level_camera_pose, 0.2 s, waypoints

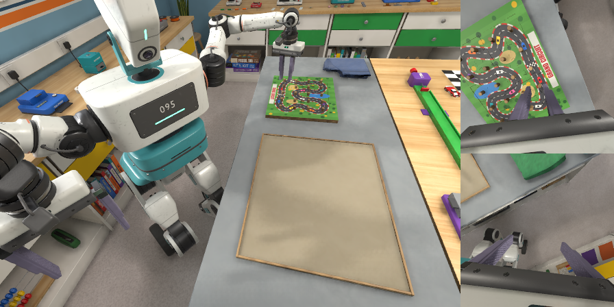R -315 433 190, 0 100 0, -74 0 -67, 128. L 224 555 1040, 0 100 0, -85 0 53, 32. Base. Camera 628, -6 71 70, 100 8 0
R421608298500600500426500433128 L556639510500600500415500553032 B500500500

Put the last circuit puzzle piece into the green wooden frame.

R421608297 L566619492500600499414500551032
